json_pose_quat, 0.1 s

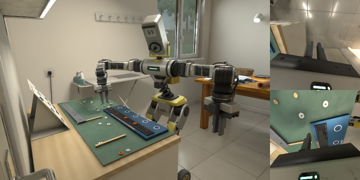R 439 -169 883, 3 19 -98, -99 16 0, 27. L 434 590 931, 0 0 -100, 32 95 0, 14. Base. Camera 1041 791 1245, -66 -71 -25, -72 69 -4
{"right": {"position": [0.439, -0.169, 0.883], "rotation": [0.074, -0.646, 0.757, 0.063], "gripper": 0.027}, "left": {"position": [0.434, 0.590, 0.931], "rotation": [0.000, 0.163, 0.987, -0.002], "gripper": 0.014}, "base": [0.000, 0.000, 0.000]}

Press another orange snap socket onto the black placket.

{"right": {"position": [0.435, -0.219, 0.883], "rotation": [0.071, -0.646, 0.757, 0.060]}, "left": {"rotation": [0.001, 0.163, 0.987, -0.001]}}
